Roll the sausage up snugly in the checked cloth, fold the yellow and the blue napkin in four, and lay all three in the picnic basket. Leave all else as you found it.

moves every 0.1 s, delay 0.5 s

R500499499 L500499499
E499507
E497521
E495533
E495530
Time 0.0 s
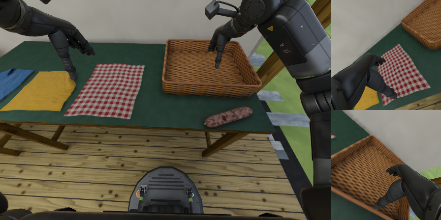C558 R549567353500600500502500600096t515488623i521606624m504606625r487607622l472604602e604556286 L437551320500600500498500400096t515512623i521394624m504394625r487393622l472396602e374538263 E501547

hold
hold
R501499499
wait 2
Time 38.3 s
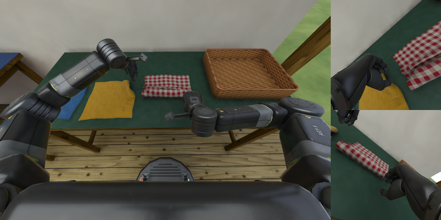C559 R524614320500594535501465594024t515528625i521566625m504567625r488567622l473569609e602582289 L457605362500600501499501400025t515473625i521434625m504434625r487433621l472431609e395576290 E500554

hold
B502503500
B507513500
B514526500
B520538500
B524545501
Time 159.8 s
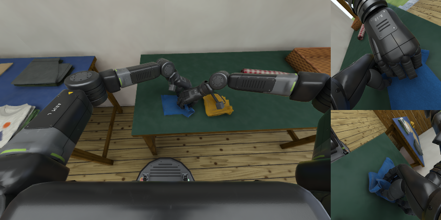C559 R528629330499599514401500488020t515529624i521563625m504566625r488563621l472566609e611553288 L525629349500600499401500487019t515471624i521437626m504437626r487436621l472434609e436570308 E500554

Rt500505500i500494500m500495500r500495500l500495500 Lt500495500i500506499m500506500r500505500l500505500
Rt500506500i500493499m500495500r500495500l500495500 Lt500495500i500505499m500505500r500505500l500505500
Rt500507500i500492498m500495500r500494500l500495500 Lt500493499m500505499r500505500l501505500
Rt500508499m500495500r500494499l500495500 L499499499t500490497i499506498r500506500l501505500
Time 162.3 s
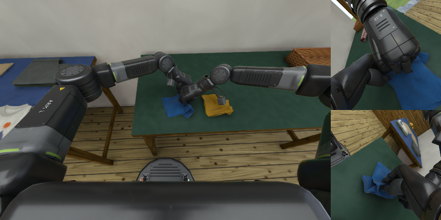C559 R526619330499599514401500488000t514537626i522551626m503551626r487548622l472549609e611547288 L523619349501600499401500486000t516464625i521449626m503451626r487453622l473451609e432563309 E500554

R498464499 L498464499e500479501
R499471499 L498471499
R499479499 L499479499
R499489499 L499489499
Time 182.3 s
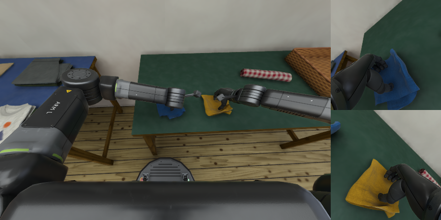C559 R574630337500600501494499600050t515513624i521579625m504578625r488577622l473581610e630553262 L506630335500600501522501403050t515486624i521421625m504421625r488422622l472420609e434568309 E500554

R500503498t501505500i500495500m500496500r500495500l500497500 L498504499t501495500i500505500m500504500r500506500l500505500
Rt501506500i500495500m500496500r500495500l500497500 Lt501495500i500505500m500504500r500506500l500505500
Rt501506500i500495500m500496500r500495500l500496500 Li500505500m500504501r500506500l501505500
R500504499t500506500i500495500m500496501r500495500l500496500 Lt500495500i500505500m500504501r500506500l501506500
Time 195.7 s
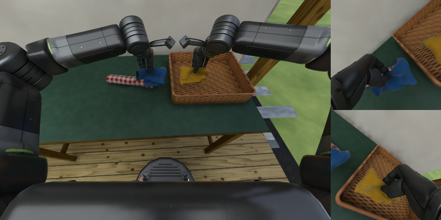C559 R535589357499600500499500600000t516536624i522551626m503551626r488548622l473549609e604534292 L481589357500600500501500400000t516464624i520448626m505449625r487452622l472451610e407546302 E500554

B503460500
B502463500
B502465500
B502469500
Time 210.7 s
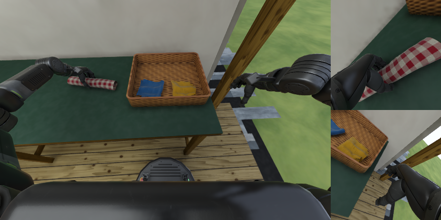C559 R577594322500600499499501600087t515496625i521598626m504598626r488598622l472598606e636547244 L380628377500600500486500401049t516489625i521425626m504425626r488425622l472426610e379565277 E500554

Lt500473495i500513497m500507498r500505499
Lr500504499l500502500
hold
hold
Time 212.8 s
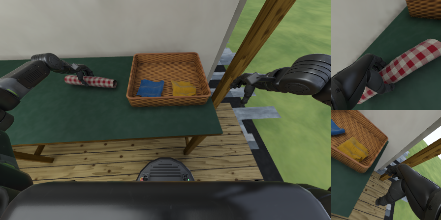C559 R577594322500600499499501600087t515496625i521598626m504598626r488598622l472598606e636547243 L380621377500600500486500401048t517489624i521426625m504426625r487427622l472430610e378562276 E500554

L500494499
hold
hold
hold
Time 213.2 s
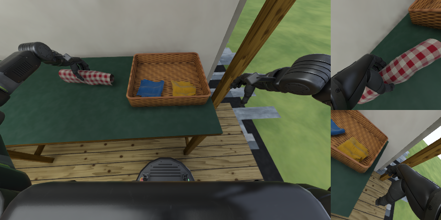C559 R577594322500600499499501600087t515496625i521598626m504598626r488598622l472598606e636547244 L380612377500600500486500401048t517489624i521426625m504426625r487427622l472430610e377559276 E500554

hold
hold
L501495499
L504486500
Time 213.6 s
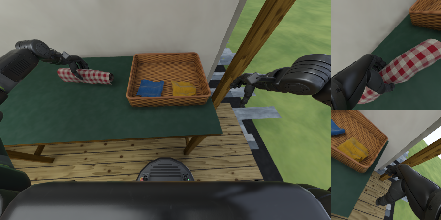C559 R577594322500600499499501600087t515496625i521598626m504598626r488598622l472598606e636547243 L380611377500600500486500401048t517489624i521426625m504426625r487427622l472430610e377559276 E500554

L507474501e500488502
R501499499 L512462501e500484503
L518456502e502483505
L529463505501499500500e504487506
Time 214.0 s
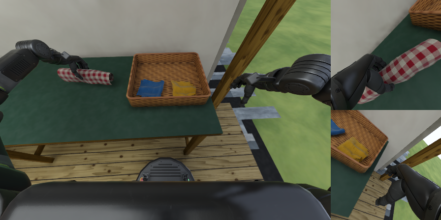C559 R577594322500600499499501600087t515496625i521598626m504598626r488598622l472598606e636547243 L380611377500600500486500401048t517489624i521426625m504426625r487427622l472430610e377559276 E500554

L540475509502498499500e506490508
L547488510503498499500
L549495511503498500500
L550498511503498500500
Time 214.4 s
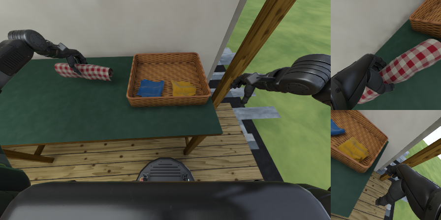C559 R577594322500600499499501600087t515496625i521598626m504598626r488598622l472598606e636547243 L384599378500600500486500401048t517489624i521426625m504426625r487427622l472430610e377554276 E500554

L550498511503498500500
L550498511504498499500
L549498511504498499500e517498517
L549499511503498500500
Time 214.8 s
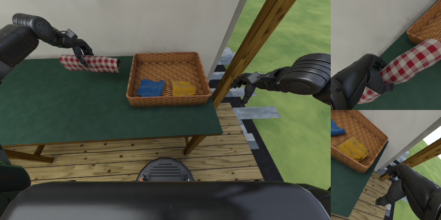C559 R577594322500600499499501600087t515496625i521598626m504598626r488598622l472598606e636547243 L401592382500600503489503401048t517489624i521426625m504426625r487427622l472430610e380551280 E500554

L550498511503498500500
L549499511503498500500
L549499511504498499500
L549498512504497499500e530499521
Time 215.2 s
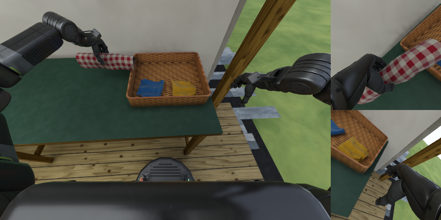C559 R577594322500600499499501600087t515496625i521598626m504598626r488598622l472598606e636547243 L421593387500600508492508401048t517489624i521426625m504426625r487427622l472430610e386551287 E500554

L549498511503497500500e533498520
L548498511503498500500e535498520
L549499511503498500500e538500519
L549499511504498500500e540501518
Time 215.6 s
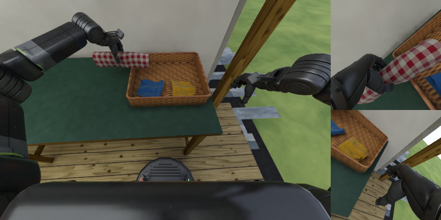C559 R577594322500600499499501600087t515496625i521598626m504598626r488598622l472598606e636547243 L443593393500599513495513401048t517489624i521426625m504426625r487427622l472430610e396551296 E500554

L549498511504498500500e542501516
L548499511504498499500e544501514
L548499511503498499500
L548498511503498499500
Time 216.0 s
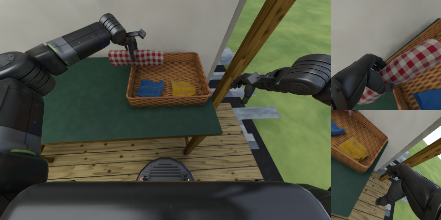C559 R577594322500600499499501600087t515496625i521598626m504598626r488598622l472598606e636547243 L460594397500599516498516401048t517489624i521426625m504426625r487427622l472430610e410551303 E500554

L546500510503498500500
L541508509504498500500
L533519507503498500500
L519531504
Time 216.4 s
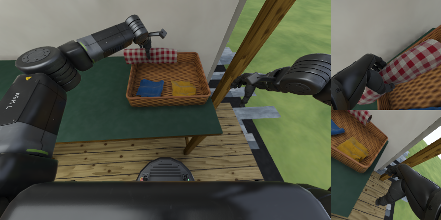C559 R577594322500600499499501600087t515496625i521598626m504598626r488598622l472598606e635547243 L480594402500598520501520402048t517489624i521426625m504426625r487427622l472430610e427552309 E500554

L507537501
L499539498e506519497
L498537495e504518498
L499528492e500514499
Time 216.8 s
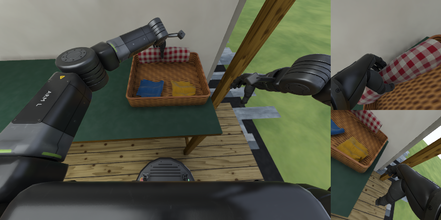C559 R577595322500600499499501600087t515496625i521598626m504598626r488598622l472598606e635547243 L497598407499597524504524403048t517489624i521426625m504426625r487427622l472430610e446555311 E500554

L500518490e495510499
L500513488e492507499
L499511486e490506500
L499510486e490505499
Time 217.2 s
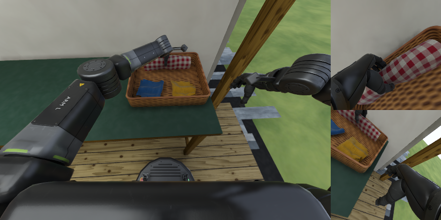C559 R577594322500600499499501600087t515496625i521598626m504598626r488598622l472598606e635547243 L499614407499597524504524403048t517489624i521426625m504426625r487427622l472430610e451562309 E500554

L499510486e491506499
L499507489e494504500
L499504492
L500501495
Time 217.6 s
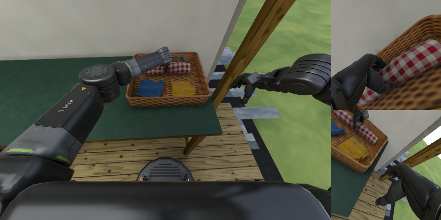C559 R577594322500600499499501600087t515496625i521598626m504598626r488598622l472598606e635547243 L499621403499597525504525403048t517489624i521426625m504426625r487427622l472430610e447566309 E500554

hold
hold
hold
hold
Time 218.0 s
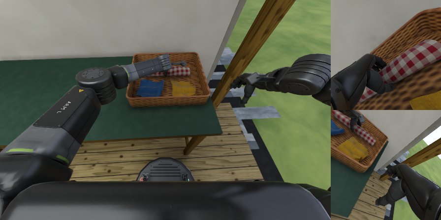C559 R577594322500600499499501600087t515496625i521598626m504598626r488598622l472598606e635547243 L499625399499597525504525403048t517489624i521426625m504426625r487427622l472430610e444568309 E500554

hold
L498498498
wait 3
L499499499i500513498r500503499
Lt499482498i500506499m500501499r500498500l500494501
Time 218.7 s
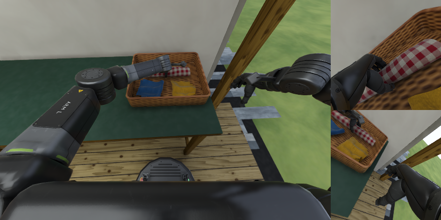C559 R577594322500600499499501600087t515496625i521598626m504598626r488598622l472598606e635547243 L499626398499597524504524403048t517489624i521426625m504426625r487427622l472430610e444568309 E500554

L499498499t498498501i500493501m500490501r500488500l501487501
Lt498509500i500484500m500483500r500484500l500481499
Lt498512500i500483500m500483500r500484500l500482497
Lt499511499i500488499m500490499
Li500496500m500497500
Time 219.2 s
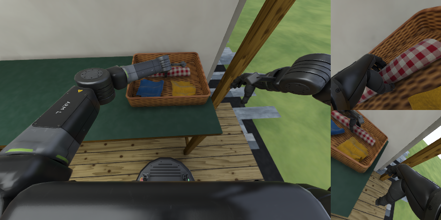C559 R577594322500600499499501600087t515496625i521598626m504598626r488598622l472598606e635547243 L499626398499597524504524403048t517489624i521426625m504426625r487426622l472430610e443568309 E500554

Ll500498499
Li500501500
hold
L499498499
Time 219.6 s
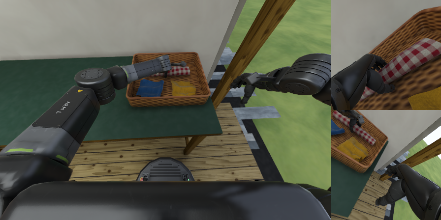C559 R577594322500600499499501600087t515496625i521598626m504598626r488598622l472598606e635547243 L499625398499597524504524403073t515496625i521409626m504408625r487409622l472409608e443568309 E500554

hold
L499497499
hold
hold
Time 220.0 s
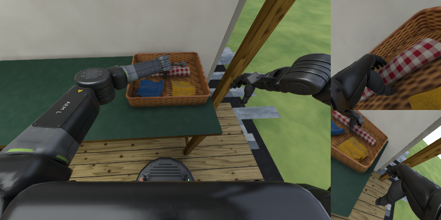C559 R577594322500600499499501600087t515496625i521598626m504598626r488598622l472598606e635547243 L499625398499597524504524403077t515499624i521408626m504407626r487407622l473409608e443568309 E500554

L499498499
L499496499
L499487498
L499475498
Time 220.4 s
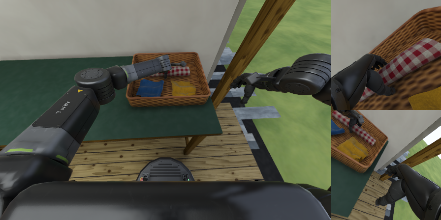C559 R577594322500600499499501600087t515496625i521598626m504598626r488598622l472598606e635547243 L499625398499597524504524403077t515499624i521408625m504407626r487407622l473409608e443568309 E500554

L499460497
L498450496e490473504
L494447491e483471502
L488452484e475474500
L476467474498500500500e463481496
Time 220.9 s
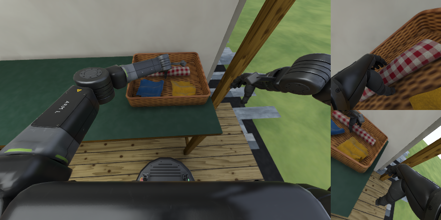C559 R577594322500600499499501600087t515496625i521598626m504598626r488598622l472598606e635547243 L499621398499597525504525403077t515499624i521408625m504407626r487407622l473409608e442565309 E500554

L467481465496501500500
L462490461495501500500
L461494459495501500500
L461495459495500500500
